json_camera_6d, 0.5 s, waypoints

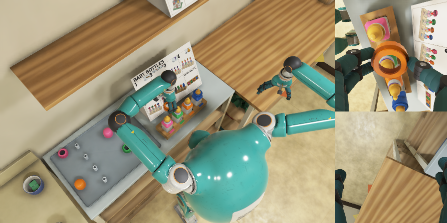R 535 -88 1407, -1 49 87, -95 -27 14, 126, tips 0 -75 146, 12 74 147, -12 74 147. L 4 -32 1449, 0 50 86, -46 -77 45, 43, tips 0 30 145, 12 -30 146, -12 -30 146. Base. Camera 1453, 2 -49 -87
{"right": {"position": [0.535, -0.088, 1.407], "rotation": [-0.298, 0.831, -0.470, -0.954, -0.266, 0.136], "gripper": 0.126, "thumb": [0.000, -0.075, 0.146], "index": [0.012, 0.074, 0.147], "middle": [-0.012, 0.074, 0.147]}, "left": {"position": [0.004, -0.032, 1.449], "rotation": [-0.889, 0.394, -0.233, -0.458, -0.770, 0.445], "gripper": 0.043, "thumb": [0.000, 0.030, 0.145], "index": [0.012, -0.030, 0.146], "middle": [-0.012, -0.030, 0.146]}, "base": [0.000, 0.000, 0.000]}

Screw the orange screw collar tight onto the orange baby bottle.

{"right": {"position": [0.536, -0.088, 1.407], "rotation": [-0.298, 0.831, -0.470, -0.954, -0.267, 0.134], "gripper": 0.126, "thumb": [0.000, -0.075, 0.146], "index": [0.012, 0.074, 0.147], "middle": [-0.012, 0.074, 0.147]}, "left": {"position": [0.115, -0.090, 1.502], "rotation": [-0.717, 0.602, -0.352, -0.697, -0.620, 0.360], "gripper": 0.028, "thumb": [0.000, 0.004, 0.135], "index": [0.012, -0.007, 0.140], "middle": [-0.012, -0.009, 0.140]}, "base": [0.000, 0.000, 0.000]}
